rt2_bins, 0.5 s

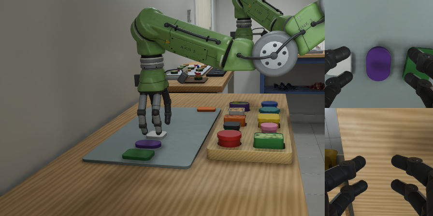R 342 -459 138, 0 0 -100, -1 100 0, 31, tips 18 -24 147, 18 24 146, -18 24 146, -18 -24 146. L 526 168 69, -1 0 -100, -1 100 0, 72, tips 19 44 146, 18 -44 146, -18 -44 147, -18 44 146. Base. Camera 244 1045 342, 28 -93 -24, -96 -27 -5

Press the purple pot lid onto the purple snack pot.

0 128 128 128 128 128 128 190 128 128 128 128 128 128 128 128 128 128 128 128 145 128 108 128 128 128 109 128 128 128 128 128 128 128 128 128 128 128 128 128 128 128
